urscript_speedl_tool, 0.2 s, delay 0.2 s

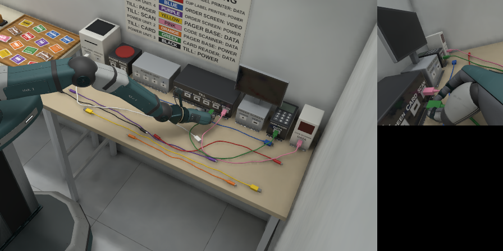R 164 1144 1114, 47 51 73, 84 0 -54, 6, tips 15 31 124, 16 58 125, 7 44 64. Base. Camera 2039, 5 74 67, 100 -6 0

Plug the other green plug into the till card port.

speedl(in_tool([0.015, -0.002, 0.039, 0.05, -0.11, 0.06]), a=5)
rq_move(255)
set_thumb([0.000, 0.000, 0.000])
set_index([0.000, 0.000, 0.000])
set_middle([0.000, 0.000, 0.000])
set_base([0.000, 0.000, 0.00])
